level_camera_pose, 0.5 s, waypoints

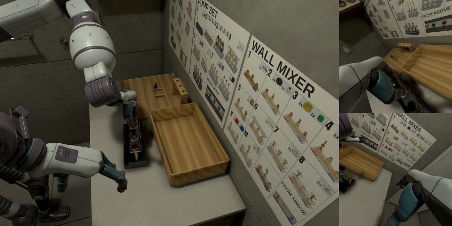R -184 501 264, 1 100 0, 99 -1 12, 119, tips 21 -14 152, 30 130 154, 6 130 154. L -146 632 638, 5 100 1, -18 2 -98, 6, tips 27 -38 153, 30 -73 155, 9 -56 79. Camera 1711, 2 69 72, 100 -2 0
R454625316501600500599499512119t500500500i500500500m500500500 L463658410505600501482502402006t500500500i500500500m500500500

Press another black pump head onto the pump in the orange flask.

R454625316500600500599500511119 L463659410505600501482502402000t504473491i499526489
